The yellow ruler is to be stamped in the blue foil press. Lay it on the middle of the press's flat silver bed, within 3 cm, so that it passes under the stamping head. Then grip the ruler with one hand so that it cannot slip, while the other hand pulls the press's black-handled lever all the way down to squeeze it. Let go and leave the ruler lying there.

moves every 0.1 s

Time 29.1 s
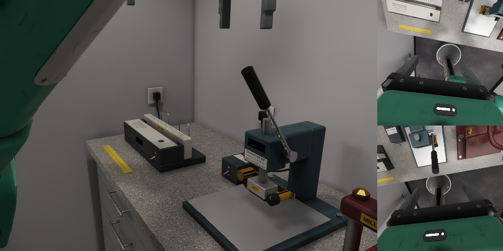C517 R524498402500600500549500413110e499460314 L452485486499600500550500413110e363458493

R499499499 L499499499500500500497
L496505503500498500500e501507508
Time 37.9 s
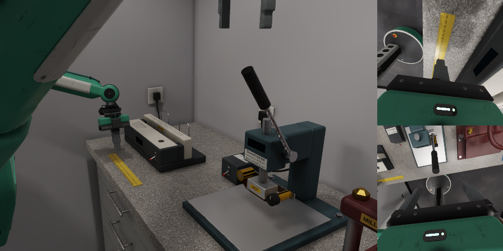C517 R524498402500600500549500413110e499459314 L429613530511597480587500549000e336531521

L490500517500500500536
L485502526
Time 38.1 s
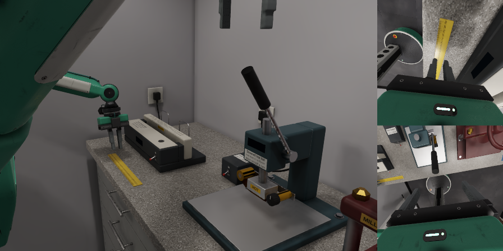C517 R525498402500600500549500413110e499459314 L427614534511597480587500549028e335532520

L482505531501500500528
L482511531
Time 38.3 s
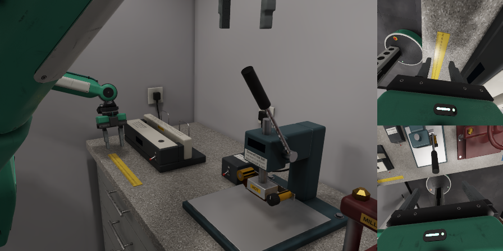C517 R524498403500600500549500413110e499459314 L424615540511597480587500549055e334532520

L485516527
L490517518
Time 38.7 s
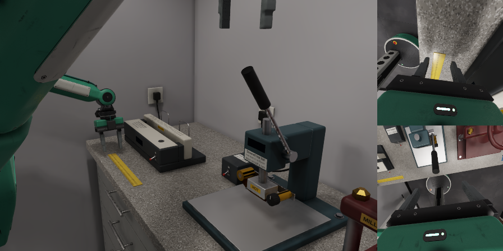C517 R524498403500600500549500413110e499459314 L419623549511597480587500549056e336533521

hold
hold
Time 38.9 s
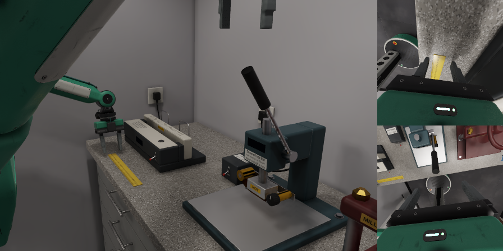C517 R524498403500600500549500413110e499459314 L419623549511597480587500549056e336533521

hold
hold
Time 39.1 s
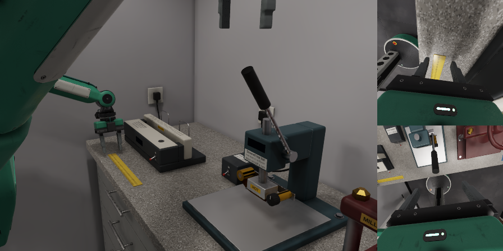C517 R524498402500600500549500413110e499459314 L419623549511597480587500549056e336533521

L500500497
L500502496500499500500
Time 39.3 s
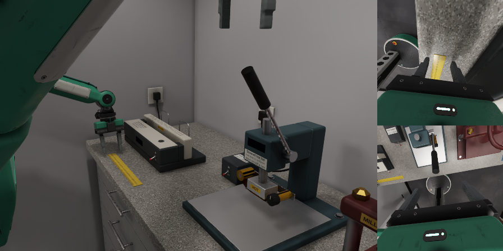C517 R524498403500600500549500413110e499459314 L419623549511597481587500550056e336533521

L500503495
L500503495
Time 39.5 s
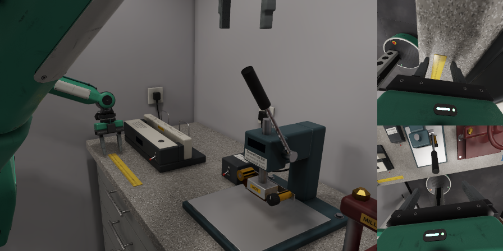C517 R524498403500600500549500413110e499459314 L419624548511597480587500550056e336533521

L500503495
L499504497
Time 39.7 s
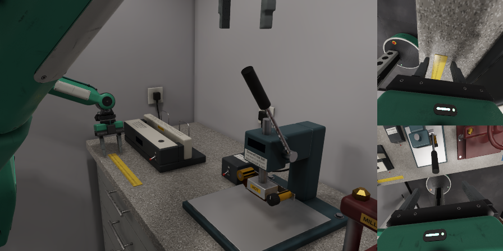C517 R524498403500600500549500413110e499459314 L419625547511597480586500550056e336533521

L499505498
L500505499
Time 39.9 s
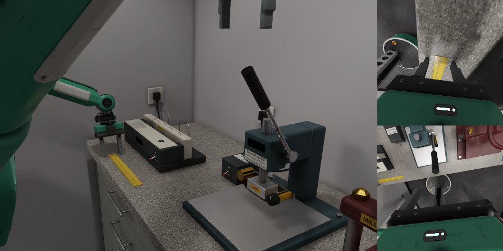C517 R524498402500600500549500413110e499459314 L419627547511597480586500550056e336534521

L500504499
L500499499
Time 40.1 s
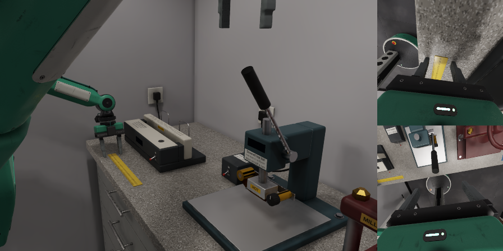C517 R524498402500600500549500413110e499459314 L419627547511597480586500550055e337534521

hold
hold
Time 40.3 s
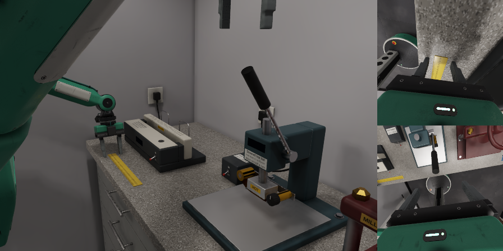C517 R524498403500600500549500413110e499459314 L419627547511597480587501550056e337534521

hold
hold
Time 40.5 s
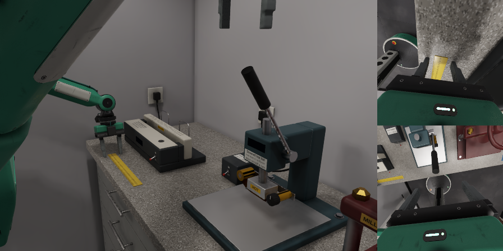C517 R524498402500600500549500413110e499459314 L419627547511597480586500550056e336534521

hold
L499499499500500500460
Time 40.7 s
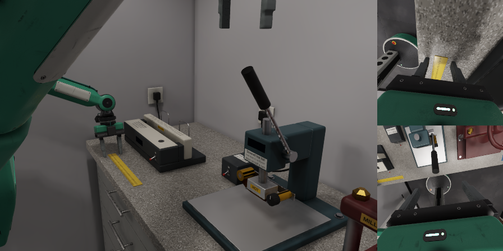C517 R524498402500600500549500413110e499459314 L419627547511597480586500550056e336534521

L499499499500500500460
L500499499501500500460
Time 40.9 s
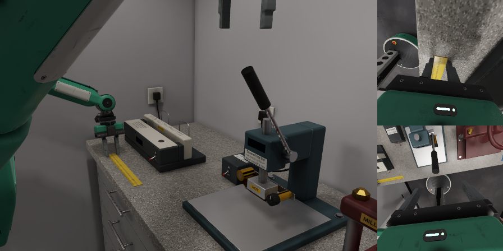C517 R524498402500600500549500413110e499459314 L419627547511597480586500550033e336534521

L500499499501500500467
hold
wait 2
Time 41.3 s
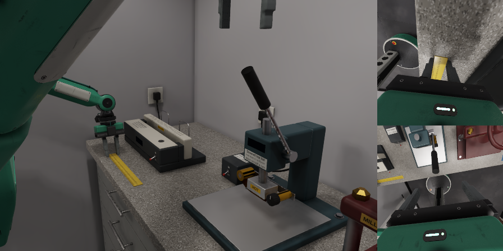C517 R524498403500600500549500413110e499459314 L419627547511598481586500550033e336534521

hold
L499488497
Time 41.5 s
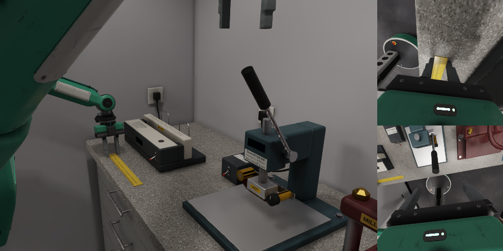C517 R524498403500600500549500413110e499459314 L419627547511598481586500550033e336534521

L500476492
L506467481500500499500
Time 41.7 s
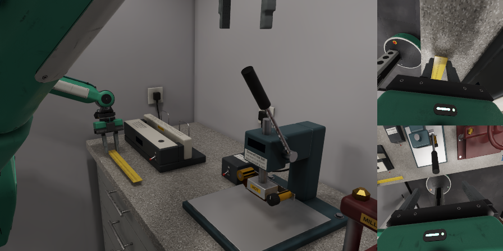C517 R524498403500600500549500413110e499459314 L419621545511598481586500550033e334533520

L512467470
L519477461
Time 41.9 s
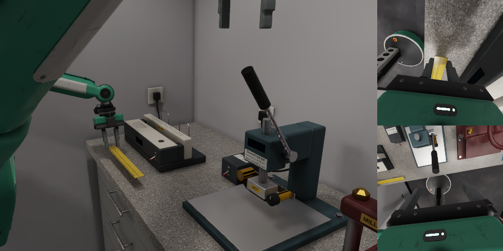C517 R524498402500600500549500413110e499459314 L423614538512598481586499550033e332533519

L525491455
L528498453
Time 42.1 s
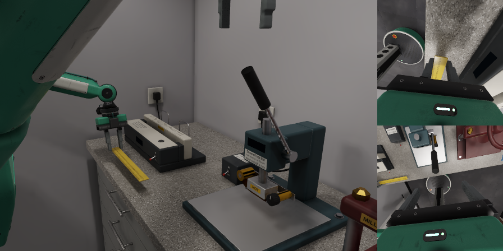C517 R524498402500600500549500413110e499459314 L428613529511598481586500550033e333533520

L528499453e521497508
L527499453e525495508
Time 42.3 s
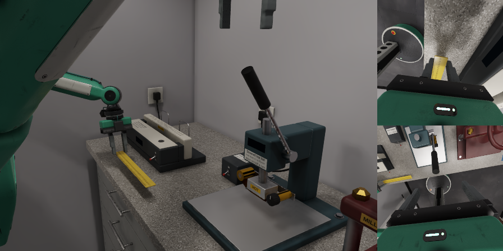C517 R525498403500600500549500413110e500459314 L434613519511598481586500550033e338532521

Re502500502 L526499452e528495508
L527499451e531497508
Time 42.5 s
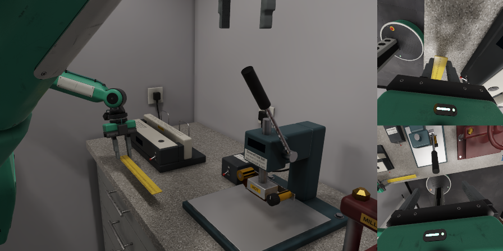C517 R524498403500600500549500413110e500459314 L440613509511598481586500550033e343531523

L527499453e536497507
L529499453
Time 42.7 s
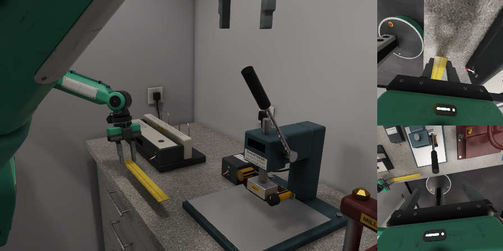C517 R524498402500600500549500413110e500460314 L446614499511598481586500550033e350530525

L530498454
L533498457
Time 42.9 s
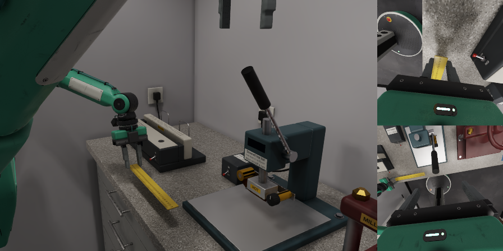C517 R524498403500600500549500413110e499460314 L453613490511598481586500550033e359530526

L536499460e552496502
L540499463e556495499
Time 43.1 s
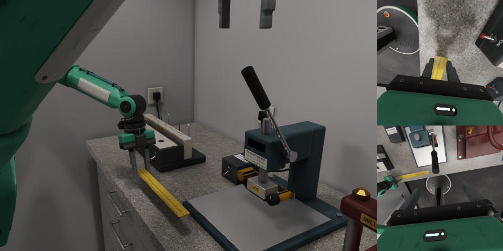C517 R524498403500600500549500413110e499459314 L461613482511597481586500550033e370529526

R500500498500500500494 L543499467500501499500
R502504501 L546500472
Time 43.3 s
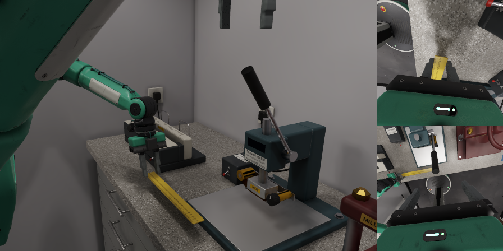C517 R525498403500600500549500413104e500459314 L470614475511597481587500550033e382528525

R504507504500500500483 L547499477
R506511506 L550499481e553502486
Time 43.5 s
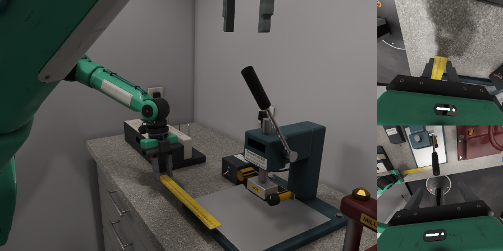C517 R526500404500600500549500413093e500460315 L481614471511597481587500550033e394529523

R507514507500500500489 L551499485e551501483
R507516507 L552499488e549504481
